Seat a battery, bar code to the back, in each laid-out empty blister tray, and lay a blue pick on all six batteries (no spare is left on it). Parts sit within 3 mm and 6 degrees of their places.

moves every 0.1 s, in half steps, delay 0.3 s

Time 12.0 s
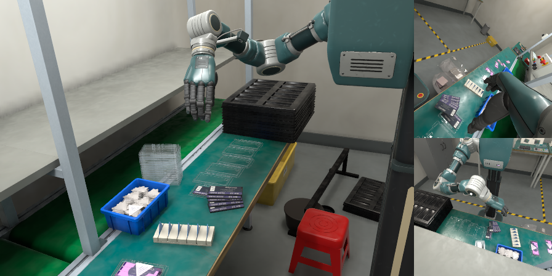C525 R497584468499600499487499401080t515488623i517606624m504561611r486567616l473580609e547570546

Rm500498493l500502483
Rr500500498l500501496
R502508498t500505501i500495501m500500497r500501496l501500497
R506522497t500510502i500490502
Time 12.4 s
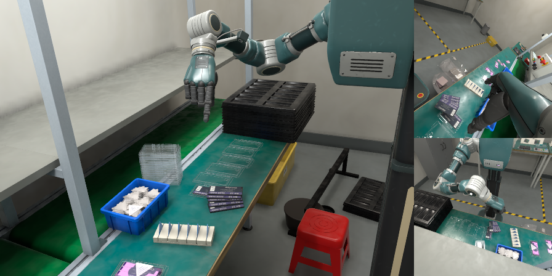C525 R497584468499600499487499401072t515488623i515605624m506544577r490540571l478539563e547570546

R510542497t500512501i500488501r500500497
R514562498t500511499i500487494
R518580500t500510494i500489491
R520596500t500511488i501489484
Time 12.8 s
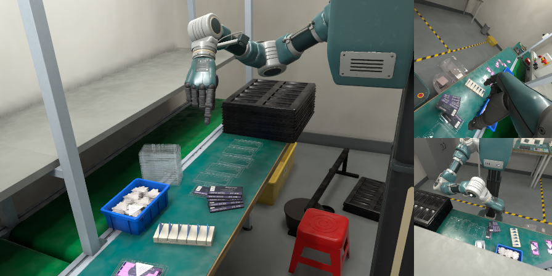C525 R497588468499600499488499401057t515497625i515595626m506544574r490540567l479539560e549572546

R522606498t501511484i500496492
R524610499t500504491i500497493
R522608498t499501498i499499500
R518610500500502500500t499504500i500495499m500500498r500500499l500501498
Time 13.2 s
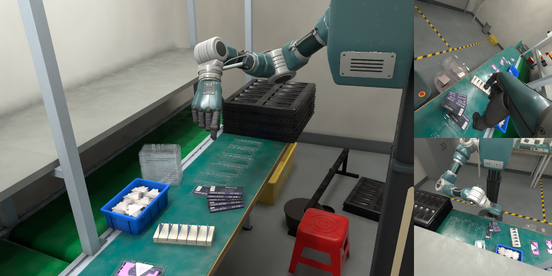C525 R501607469500600499488499401034t516513613i516580611m506544574r490540566l479539560e558580546

R514604498t500501500i500499499m500500499r500501500l500501500
R510586497t500505499i501495498m500500499r500500498l500500499
R506564497t500508499i501492498m500500497r500500497l500500497
R502544498t500510498i501491497r500500497l501500497
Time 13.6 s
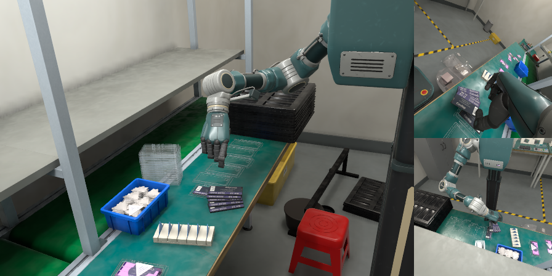C525 R505629469500600499487499401029t515516610i516577609m506544573r490540566l479539559e567587545

R500528498t500496497i499505499m500500502r500500502l500500502
R500514498i499509500r500500502l500500502
Rt500493499r500500502l500500502
Rr500500501
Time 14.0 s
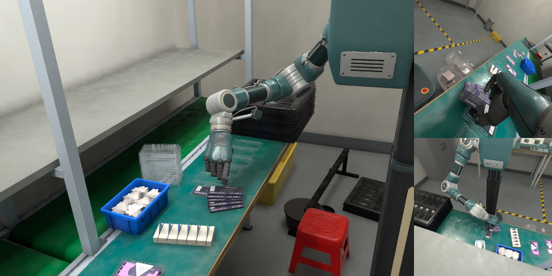C525 R506639469500600499487499401019t516523608i517571607m506544571r490540564l479539557e570590543

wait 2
R505514494
R509528493498500500500
R509532493
R504524496
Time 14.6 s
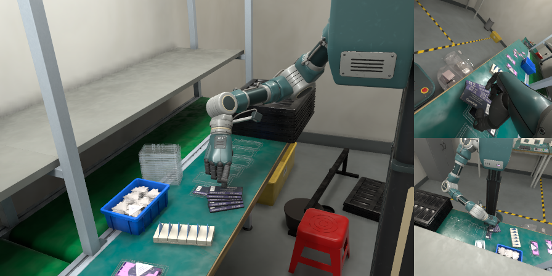C525 R506640469500600499487499401030t516516607i516578607m506544574r490540566l479539559e570591542

R502520498
R500514498
R500508498
hold
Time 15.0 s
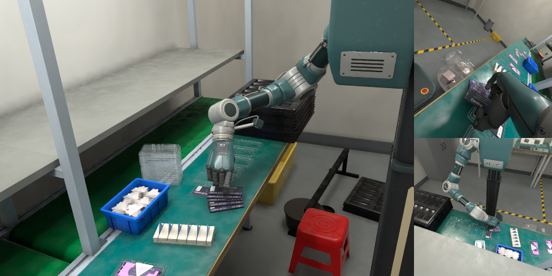C525 R507646468500600498487498401030t516516607i516578607m506544574r490540566l479539559e572592541

hold
hold
Rt501505499i501495500
hold
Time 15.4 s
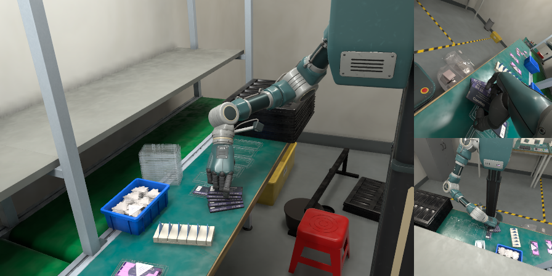C525 R507648468500600498487498401030t516516607i516578607m506544574r490540566l479539559e572592541

Ri500495501
Rt500503500i500496500
Ri500497500
Rt500498500i500499499
Rt500501500i501497499m500500499r500500499l500500499
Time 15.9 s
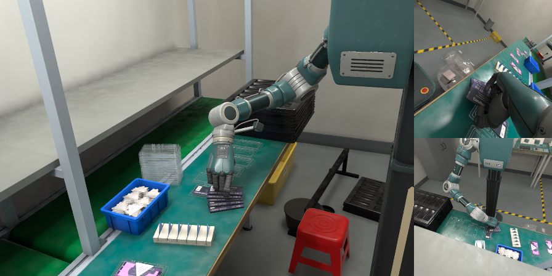C525 R507647468500600498487498401023t516521606i516573608m506544574r490540566l479539559e572592541

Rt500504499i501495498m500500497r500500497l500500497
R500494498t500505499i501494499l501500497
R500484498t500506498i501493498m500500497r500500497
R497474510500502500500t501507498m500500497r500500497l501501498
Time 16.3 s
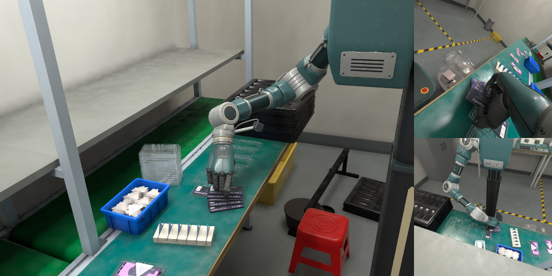C525 R507647468500600498487498401023t516520607i517572607m506544573r490540565l478539558e572592541

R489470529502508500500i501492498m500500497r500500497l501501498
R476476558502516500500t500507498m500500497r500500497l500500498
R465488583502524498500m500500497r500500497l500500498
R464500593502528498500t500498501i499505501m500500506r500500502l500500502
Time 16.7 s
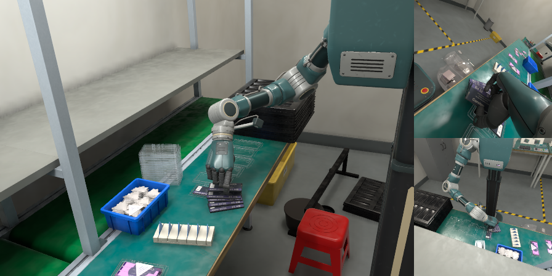C525 R506643471500600498485498401023t517520607i517572608m506544569r490540561l479540555e572591543

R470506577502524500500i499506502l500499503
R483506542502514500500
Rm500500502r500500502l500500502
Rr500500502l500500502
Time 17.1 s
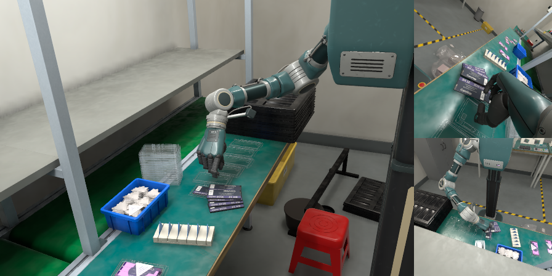C525 R499642488500600499468499405017t517524606i517569607m506544572r490540562l479539556e575588549

R500500498500500500500t500499500i500501500r500500502
R503494492t499494500i499507500r500500502l500500502
R506484483t498493501i499508500
R512482463500494500500t499494501r500500501
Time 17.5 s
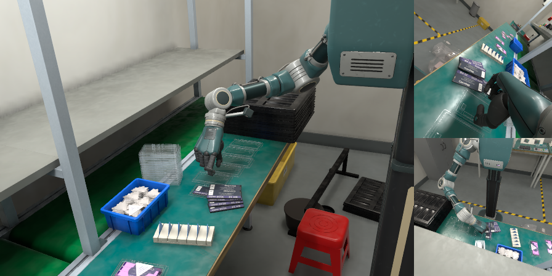C525 R499643490501600500466500406019t517523606i517571608m506544574r490540564l478539558e576587549

R518488444500488500500
R522496424500480500500
R525500412500474502500
R525506418500474502500
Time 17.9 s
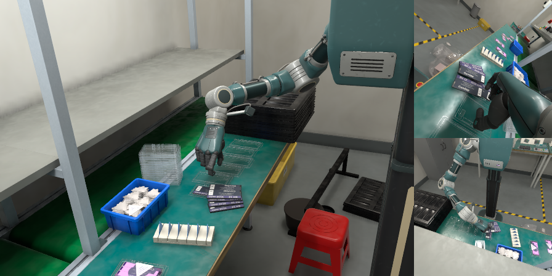C525 R501640484501600499469500405030t516516607i516578608m506544574r490540566l478539559e574588548

R521512434500478500500
R513518457500486500500
R507522477500492500500
R503518490500496500500
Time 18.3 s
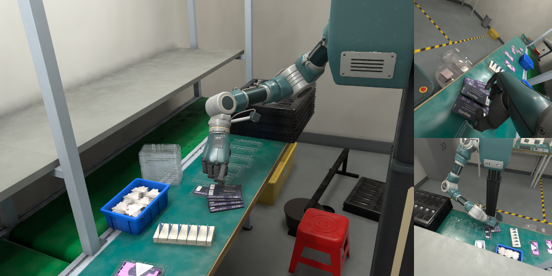C525 R505641468500600499486499401031t516515607i516579608m506544574r490540566l478539559e570591541

R502510496
hold
hold
R500514500498500502500
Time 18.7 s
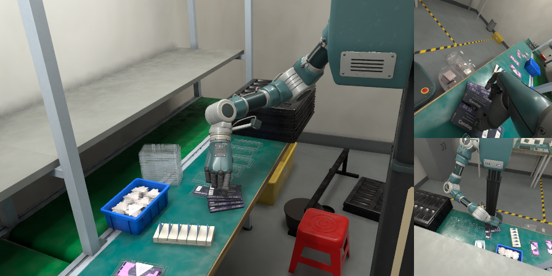C525 R506645465500600499490499400031t516515607i516579608m506544574r490540566l478539559e569592539

R500528500
R502528500498500500500
R500514496
R500504496
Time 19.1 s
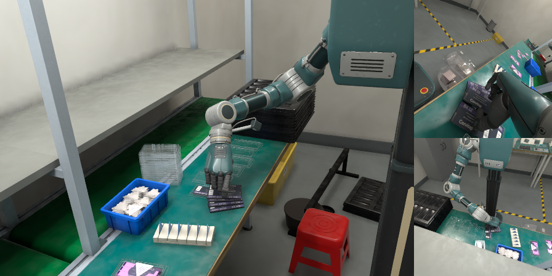C525 R506648465500600498490498401031t516515607i516579608m506544574r490540566l478539559e570593539

hold
hold
hold
R500502498
R500504498
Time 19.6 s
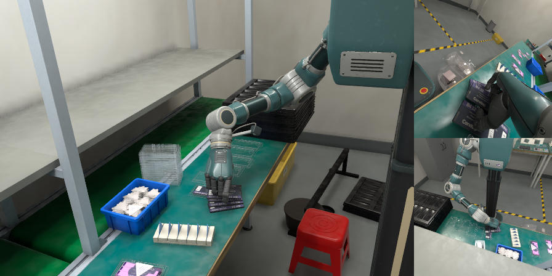C525 R506649465500600498490498401031t516515607i516579608m506544574r490540566l478539559e570593538

R500504496
hold
R500502496
hold
hold
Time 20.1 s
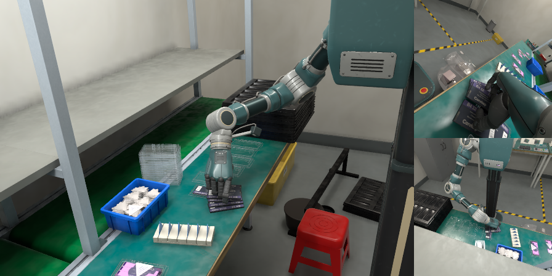C525 R506650465500600498490498401031t516515607i516579608m506544574r490540566l478539559e570593538

Rt500501500
R502500498
R502494498
R502490498
R500490500502500500500
hold
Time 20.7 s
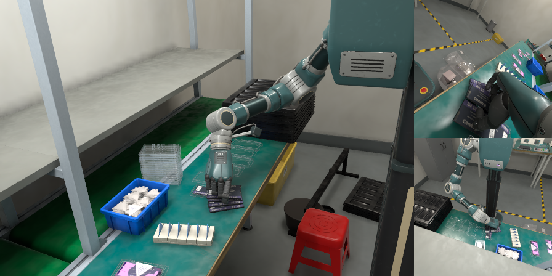C525 R506650465500600498490498401030t516516607i516579608m506544574r490540566l478539559e570593538

Rt500499500
hold
Rt500502499i500497500
Rt501504499i501495500
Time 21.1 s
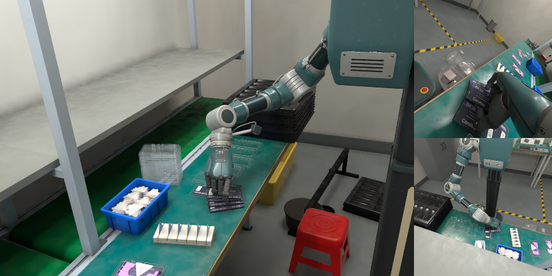C525 R506649465500600499490499400031t516515607i516578608m506544574r490540566l478539559e570593538

hold
Rt501505500i501495500
Rt500504500
hold
Rt500500499i500498499
Rt500502499i500495498m500500498r500501498l501500498
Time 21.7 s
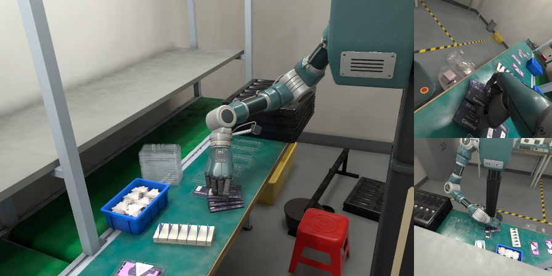C525 R506649465500600499490499400023t517520607i517573608m506544574r490540566l478539559e570593538

R502498496m500500497r500500497
R502488496t500505499i501494499m500500497l501500497
R502478500t500506498i501493498m500500497r500500497
R500470518500504500500t500507498m500500497r500500497l500500498
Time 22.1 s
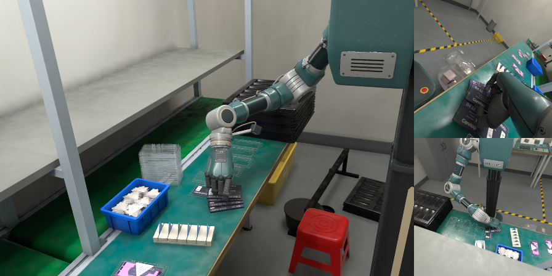C525 R506649465500600499490499401023t517520607i517572608m506544573r490540564l479539558e570593538

R502472538500508500500i501492497m500500497r500500497l500500498
R503480565500512500500
R503490583500516500500m500500497r500501497l501501498
R504498595502520500500
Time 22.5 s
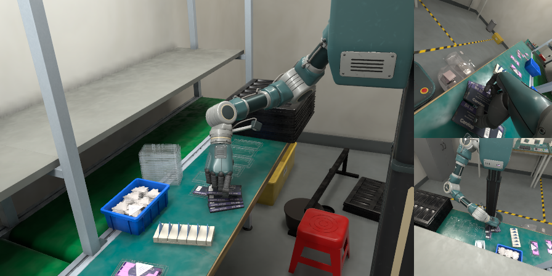C525 R506644467500600498488498401023t517520607i517572608m506544569r491540561l479539555e571591542

R504500595502520498500m500500497r499501498l500501498
R504500595502520498500
R502500591502520500500m500501498r499501499l500501499
R504506579502516500500
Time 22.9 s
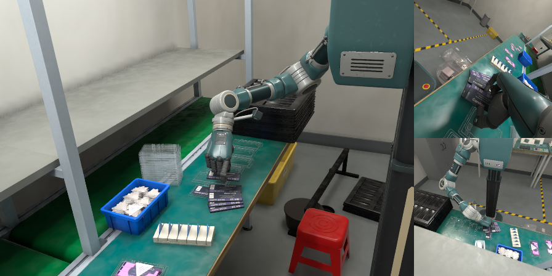C525 R507642485499600499477499403023t517520607i517572608m506544566r491541558l479540553e580587551

R503508563500512500500
R502512540500508500500m500501499r500501499l500501499
R502514520502506500500
R501512506
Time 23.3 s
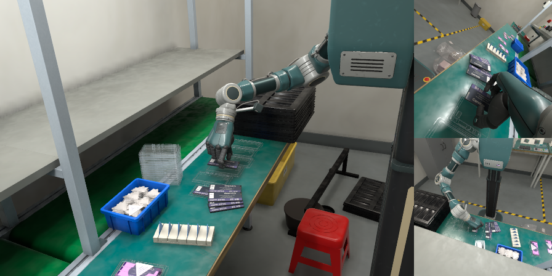C525 R507643503500600500465500406023t517520607i517572608m506545564r490541557l479541552e587584557

R500506500
R500502498
hold
hold
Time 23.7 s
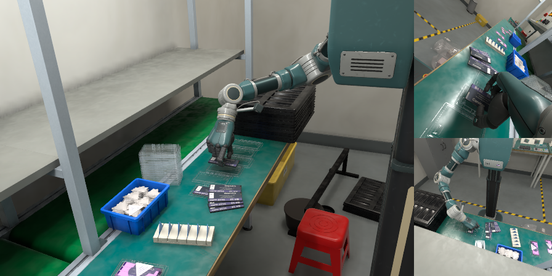C525 R507646507500600500462500408024t517520607i517572608m506545563r490542556l478542551e588584557

hold
R502514498
R502528498500502500500
R502528496
R502516498
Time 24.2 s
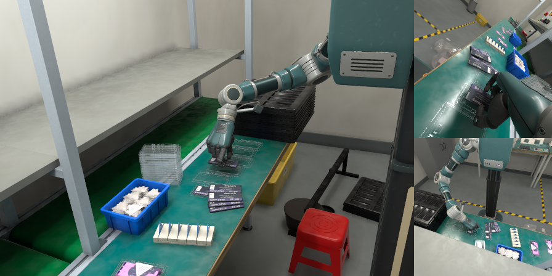C525 R507647507500600500462500408024t517520607i517572608m506546563r490542556l478542551e588584557

R500506498500500500500
hold
hold
hold
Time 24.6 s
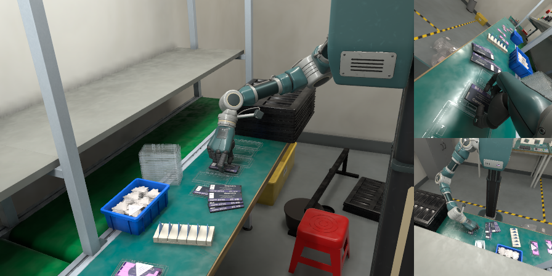C525 R508651507500600500461500408024t517520607i517572608m506546563r490542556l478542551e589585556

R500498496t500504499i501496499
R500496496500498500500t499500500i500499500
Rt500499500i500501500
Rt500498500i500502500
Rt500497500i500504500m500500501r500500501l500500501
R500496496500498500500t499496500i499506499m500499505r500500503l500498503
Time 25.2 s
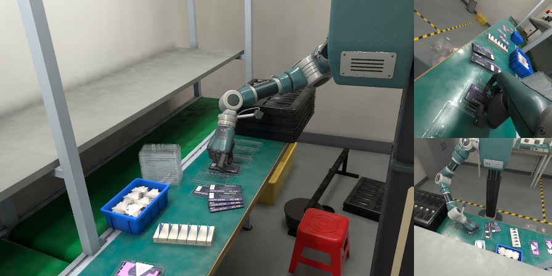C525 R508651507500600500462500408024t516520607i517572608m506546563r490542556l478542551e588585556

R501482492m500498507r500499504l501497504
R500468484m500498508r500498507l500499504
R498464460500492500500m500500506r500499505l500500502
R499468432500484500500m500500504r500500504l500500502
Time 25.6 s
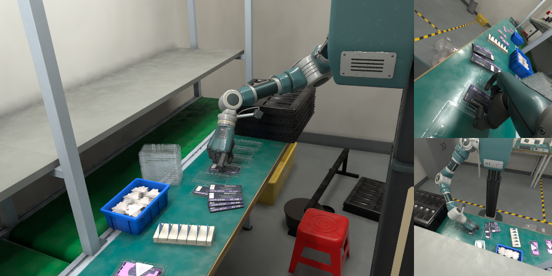C525 R507649507500600500462500407030t516516607i516578607m506544567r490542559l478540554e588585556

R498480403500476500500r500500502
R496492389500472500500r500500502l500500502
R497498381500470500500
R496500383500470502500
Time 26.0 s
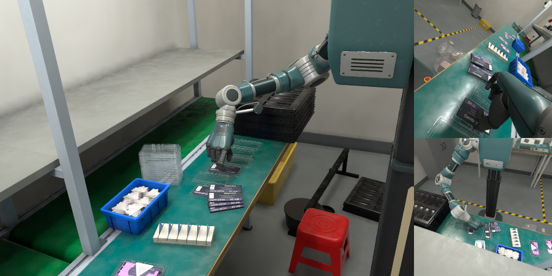C525 R507643495500600500471500404031t516515607i516579607m506543574r490540565l478540557e583586554

R497502399500474502500l501500501
R499506419500480500500
R500510446498488500500
R500512466498492500500l500499501
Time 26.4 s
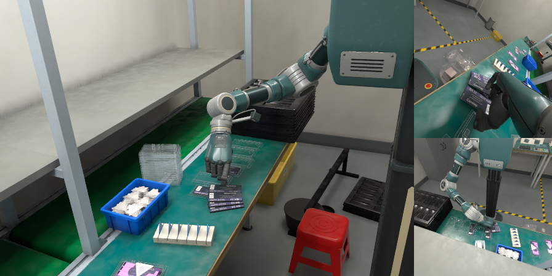C525 R506644472500600499492499400031t516515607i516579607m506543574r490540566l478540558e571591543

R500510482
R501506492
hold
hold
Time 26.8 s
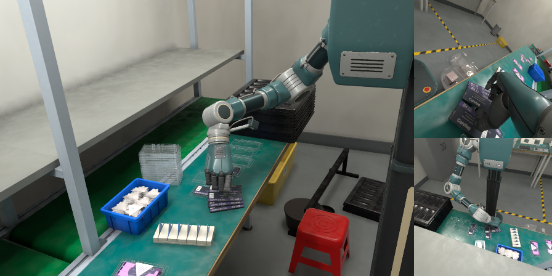C525 R506646464500600499498499400031t516515607i516579607m506543574r490540566l479539560e567592537

hold
R502508498506500501500
R504514498510502501500
R504516496
R502512496
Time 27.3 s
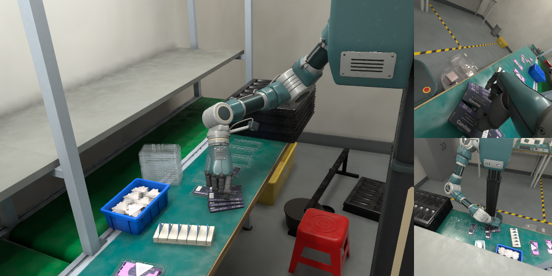C525 R506646464500600499498499400031t516515607i516579607m506543574r490540566l478539560e567592537

R502510498
R502508498
R502506498
hold
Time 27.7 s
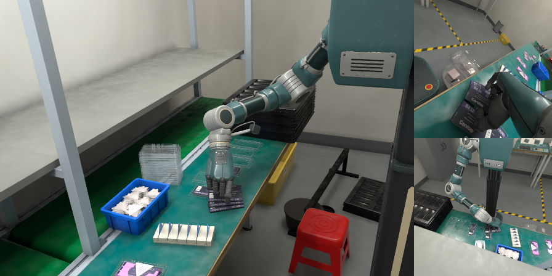C525 R506649464500600503497503400031t516515607i516579607m506543574r490540566l478539560e567593536

hold
hold
Rt501505499i501495500
R500498498
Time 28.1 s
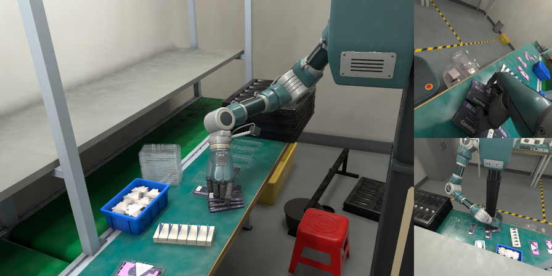C525 R507650464500600503497503400031t516515607i516579607m506543574r490540566l478539560e567593536

Ri501495500
Rt500504500i500495500
Rt500503500
Rt500499500i499500500
Rt500501499i500497499r500500499l501500499
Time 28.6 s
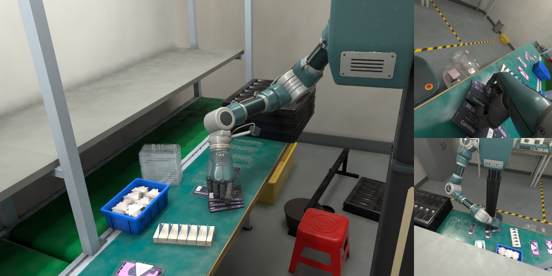C525 R506650464500600503497503400023t516520606i517573607m506543574r490540566l478539560e567593536

Rt500503499i501495498m500500497r500500497l501500497
Rt500505499i501494498
Rm500500497r500500497l501500497
R500494498t500507498i501493498m500500497r500500497
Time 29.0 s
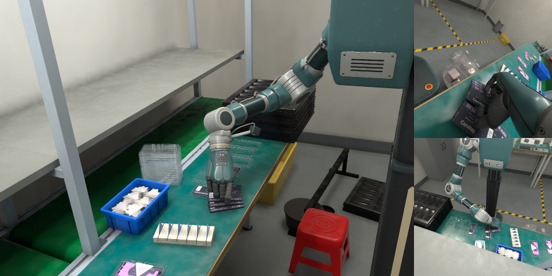C525 R506650464500600503497503400023t516520606i517572607m506543573r490540565l479539558e567593536

R502484498m500500497r500500497l500500498
R503472508m500500497r500500497l500500498
R507468529500504500500
R510472557500510500500i501492498m500500497r500501497l500501498e527480549
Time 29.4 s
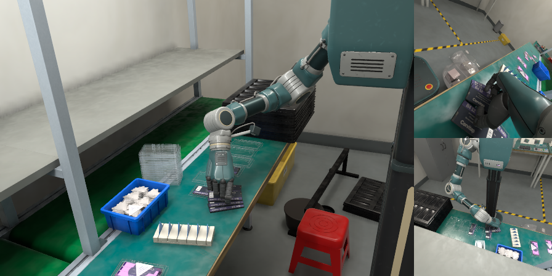C525 R507649464500600503497503400023t516520607i517572608m506543569r490540561l479539555e567593536

R515484582500516500500
R520492599498520500500m500500497l500501498
R521498603498522500500m500501498r499501499
R521500603498522500500
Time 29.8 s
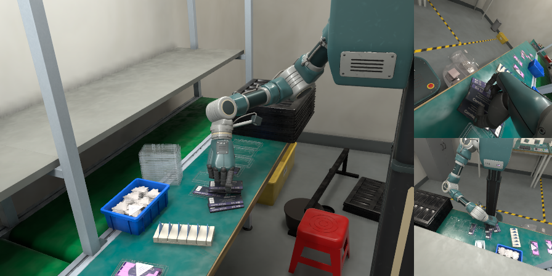C525 R508643475500600503491503400022t516520607i517572608m506543565r490541558l479540553e572589545

R519500601498522500500
R521500603500520500500m500501499r500501499l500501499
R521502603500520500500
R518504594500520500500
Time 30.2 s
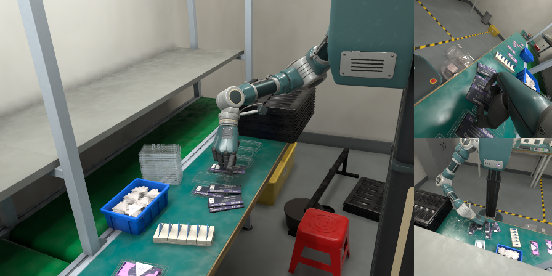C525 R512643496500600501476501403023t516520607i517572608m506544563r490542557l478540552e586585556

R516508578498516500500
R512512556500512500500
R509516533500508500500
R504512515
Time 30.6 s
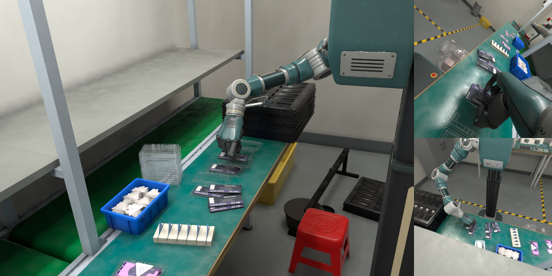C525 R516644515500600500463500407023t516520607i517572608m506545563r490542556l478541551e597579563

R501508506
hold
hold
R500500496
